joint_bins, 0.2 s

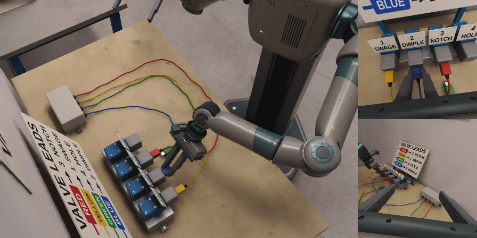R joints -24 31 82 144 -82 80 -16, 337 -491 1125, 93 23 -28, 26 -96 8, 128. L joints 75 14 -88 99 -137 76 68, 682 -75 901, 53 -20 -82, -35 -94 0, 23. Torso joints 718. Camera 1082 282 2044, -43 -33 -84, -59 80 -1

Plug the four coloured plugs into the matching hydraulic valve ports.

128 128 128 128 128 128 128 255 128 128 128 128 128 128 128 75 128
